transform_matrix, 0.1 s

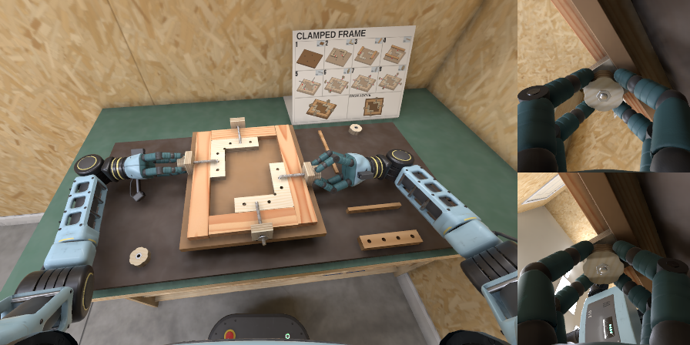R 473 -154 83, -12 99 0, -50 -6 -87, 18, tips 19 -17 130, 19 17 131, -19 17 131, -19 -17 130. L 506 214 83, 11 -99 0, 57 6 -82, 18, tips 19 17 130, 19 -17 130, -19 -16 130, -19 16 131. Base. Head 0 52. Camera 129 0 528, 61 0 -79, 0 -100 0
right matrix: 0.858 -0.498 -0.124 0.473 0.109 -0.060 0.992 -0.154 -0.502 -0.865 0.002 0.083; gripper: 0.018; thumb: 0.019 -0.017 0.130; index: 0.019 0.017 0.131; middle: -0.019 0.017 0.131; ring: -0.019 -0.017 0.130
left matrix: -0.814 0.569 0.112 0.506 -0.093 0.063 -0.994 0.214 -0.573 -0.820 0.001 0.083; gripper: 0.018; thumb: 0.019 0.017 0.130; index: 0.019 -0.017 0.130; middle: -0.019 -0.016 0.130; ring: -0.019 0.016 0.131
base: 0.000 0.000 0.000
head: -0.001 0.907

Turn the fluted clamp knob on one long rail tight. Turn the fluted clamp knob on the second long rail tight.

right matrix: 0.943 -0.308 -0.125 0.473 0.119 -0.037 0.992 -0.155 -0.310 -0.951 0.002 0.082; gripper: 0.019; thumb: 0.019 -0.019 0.130; index: 0.019 0.019 0.131; middle: -0.019 0.019 0.131; ring: -0.019 -0.019 0.130
left matrix: -0.919 0.377 0.112 0.506 -0.101 0.048 -0.994 0.214 -0.380 -0.925 -0.006 0.083; gripper: 0.020; thumb: 0.019 0.019 0.130; index: 0.019 -0.019 0.130; middle: -0.019 -0.018 0.130; ring: -0.019 0.018 0.131
head: 0.001 0.908
